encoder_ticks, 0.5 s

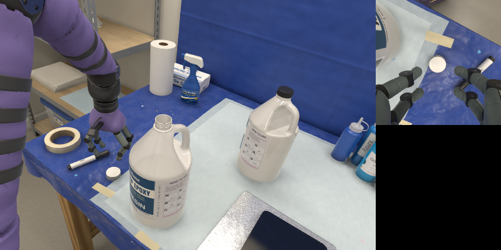R joints 18 23 2 113 -1 44 -88, 479 -126 107, 0 0 -100, 31 95 0, 47, tips 18 -31 147, 18 31 147, -18 32 146, -18 -32 147. Torso joints 513. Camera -98 -203 634, 78 -19 -59, -16 -98 11
2254,2309,2066,3330,2040,2551,1044,47,18,-31,147,18,31,147,-18,32,146,-18,-32,147,513

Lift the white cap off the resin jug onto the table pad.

2256,2289,2067,3316,2041,2586,1043,46,18,-31,147,18,32,146,-18,31,146,-18,-31,147,513
